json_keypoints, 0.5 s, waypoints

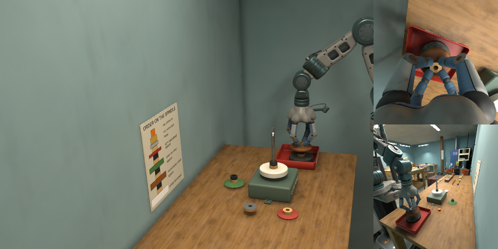R 459 -112 90, 1 -1 -100, 41 91 0, 24, tips 0 -21 156, 21 0 157, 0 22 157, -22 0 157. Base. Camera 217 1485 724, 41 -86 -32, -91 -41 -8
{"arm": {"points": [458.7, -111.0, 209.9, 450.4, -131.9, 89.9, 468.6, -91.5, 89.8], "thumb": [0.0, -20.8, 156.4], "index": [21.1, 0.0, 156.6], "middle": [0.0, 22.5, 156.9], "ring": [-22.2, 0.0, 156.5]}, "base": [0.0, 0.0, 0.000]}

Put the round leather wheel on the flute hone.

{"arm": {"points": [479.9, 5.0, 356.0, 474.6, -9.2, 236.0, 486.6, 17.7, 235.9], "thumb": [0.0, -10.9, 151.5], "index": [5.3, 0.0, 148.6], "middle": [0.0, 5.7, 148.7], "ring": [-6.4, 0.0, 148.6]}}
